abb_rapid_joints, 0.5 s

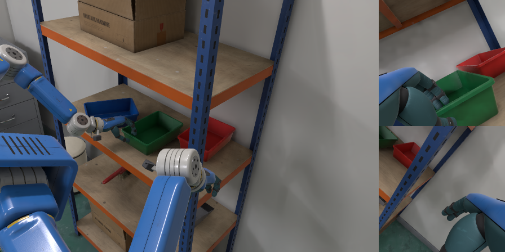R joints -27 77 39 133 -106 73 -152, 407 -405 244, 0 0 -100, 100 0 0, 96, tips 15 -12 123, 21 106 124, 4 106 125. L joints 70 56 -105 106 -22 -50 141, 632 121 64, 48 -33 -81, -87 -2 -50, 24, tips 15 -27 124, 21 -66 126, 4 -66 125. Torso joints 767. Base. Camera -70 -726 857, 66 51 -55, 65 -76 8
T_ROB_R: MoveAbsJ [-27.2,76.9,38.8,132.8,-106.2,73.1,-151.5], vmax, fine, tool0;
T_ROB_R: g_MoveTo 96.0;
T_ROB_R: Set_thumb [15.0,-12.0,123.1];
T_ROB_R: Set_index [21.2,105.6,124.3];
T_ROB_R: Set_middle [4.0,106.3,125.3];
T_ROB_L: MoveAbsJ [69.5,56.4,-104.5,105.6,-22.3,-49.8,140.7], vmax, fine, tool0;
T_ROB_L: g_MoveTo 23.9;
T_ROB_L: Set_thumb [15.2,-27.1,124.1];
T_ROB_L: Set_index [21.0,-65.8,125.6];
T_ROB_L: Set_middle [4.1,-66.2,125.2];
Set_torso [767.0];
Set_base [0.0,0.0,0.0];

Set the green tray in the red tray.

T_ROB_L: MoveAbsJ [69.5,56.4,-104.5,105.6,-22.3,-49.8,140.6], vmax, fine, tool0;
T_ROB_L: g_MoveTo 10.3;
T_ROB_L: Set_thumb [15.2,-33.6,124.3];
T_ROB_L: Set_index [21.1,-57.1,125.8];
T_ROB_L: Set_middle [4.3,-58.4,125.3];
Set_base [0.0,0.1,0.0];
